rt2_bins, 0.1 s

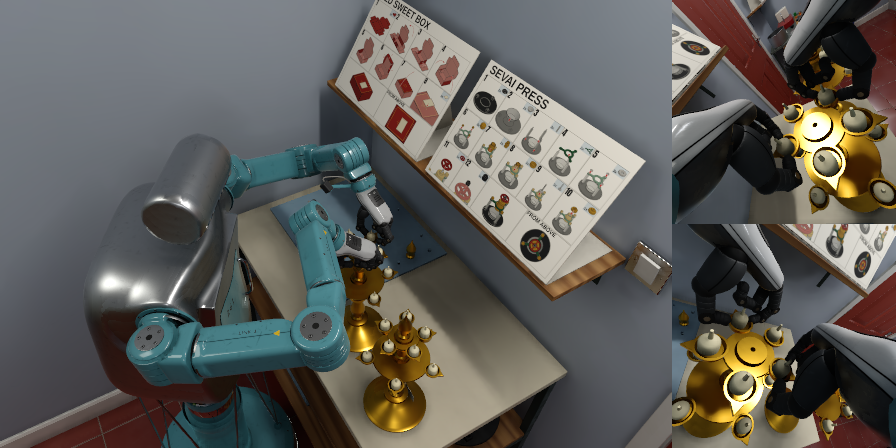R 423 81 326, 1 13 -99, 100 -2 1, 14, tips 17 27 106, 17 67 107, 6 44 63. L 455 174 326, -8 -10 -99, -80 60 0, 14, tips 17 -26 107, 17 -66 108, 6 -45 63. Base. Camera 415 -789 1347, -4 71 -71, 100 5 -1

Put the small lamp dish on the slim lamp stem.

0 128 128 128 128 128 128 255 128 128 128 128 128 128 128 128 128 128 128 128 128 128 128 254 128 128 128 128 128 128 128 128 128 128 128 128
